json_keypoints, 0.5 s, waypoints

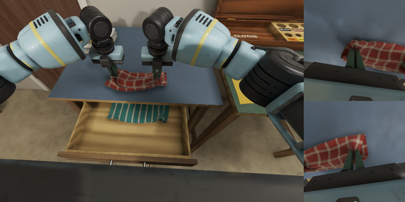R 596 2 831, 6 -1 -100, 1 -100 1, 8. L 597 186 831, 6 1 -100, 1 -100 -1, 4. Base. Head 3 57. Camera 205 4 1230, 54 3 -84, 5 -100 0
{"right": {"points": [588.7, 3.5, 951.2, 595.8, 16.2, 831.3, 596.0, -12.0, 831.7]}, "left": {"points": [589.9, 184.6, 950.5, 596.9, 173.7, 830.6, 596.6, 197.5, 830.7]}, "base": [0.0, 0.0, 0.000], "head": [0.051, 0.999]}

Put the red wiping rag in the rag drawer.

{"right": {"points": [580.3, -1.6, 979.7, 587.0, 9.7, 859.8, 587.2, -15.8, 860.1]}, "left": {"points": [583.8, 190.1, 980.9, 589.7, 181.2, 860.9, 589.4, 203.1, 861.3]}, "base": [-0.1, 0.0, 0.000]}
